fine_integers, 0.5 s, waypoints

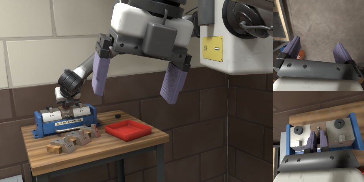R 639 -318 128, 36 -72 -60, -89 -45 0, 12. L 327 452 310, 28 -16 -95, -93 -30 -23, 94. Base. Camera 327 812 371, 0 -98 -18, -100 1 -5
63902,-31837,12805,20893,-12881,10401,1163,32718,45193,30983,-24437,18378,-5063,9400,0,0,0

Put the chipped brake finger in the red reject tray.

61141,-29655,19549,20880,-12847,10452,0,32774,45162,30998,-24437,18374,-5075,9400,-9,6,0
